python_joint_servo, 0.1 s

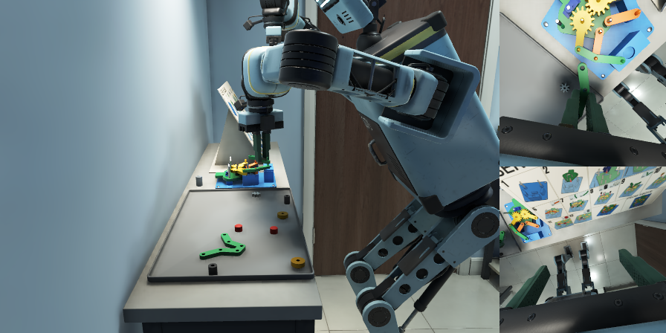R joints 159 40 -88 107 -53 105 -107, 398 -170 1145, 0 0 -100, 0 -100 0, 110. L joints 139 38 -104 118 102 -82 18, 434 146 921, -1 0 -100, -86 -51 1, 12. Torso joints 356. Base. Camera 406 1185 1181, 6 -96 -27, -100 -5 -3
right.servo_j([2.768, 0.694, -1.538, 1.873, -0.932, 1.834, -1.866])
right.gripper.move(0.110)
left.servo_j([2.430, 0.668, -1.813, 2.064, 1.786, -1.427, 0.314])
left.gripper.move(0.012)
torso.move(0.356)
base.move(0.000, 0.000, 0.000)

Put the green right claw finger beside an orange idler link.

right.servo_j([2.769, 0.694, -1.537, 1.872, -0.931, 1.834, -1.867])
left.servo_j([2.419, 0.496, -1.795, 1.972, 1.802, -1.399, 0.609])
left.gripper.move(0.000)
